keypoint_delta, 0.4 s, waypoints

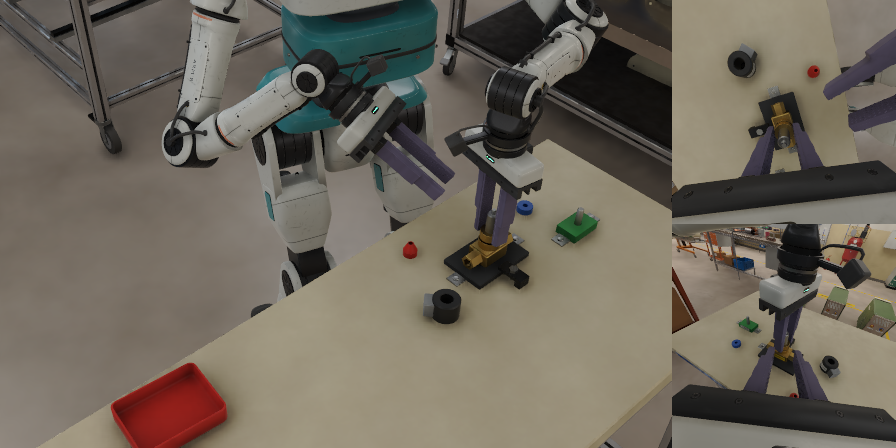R 163 873 1062, 76 54 -37, -44 0 -90, 35. L 246 936 1021, 0 100 0, -52 0 86, 33. Base. Camera 1004, 0 67 74, 100 0 0

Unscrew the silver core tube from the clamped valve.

R499500499501501502502501502 L500501499495500515506500487 B500500500
